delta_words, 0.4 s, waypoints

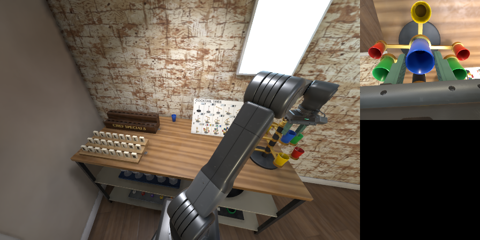R 563 411 460, 0 100 3, -99 0 16, 46. Base. Head 9 36. Camera 1487, 0 58 81, 100 0 0

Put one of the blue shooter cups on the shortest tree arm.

R down 2 tipaway 0 open 17 B500500500
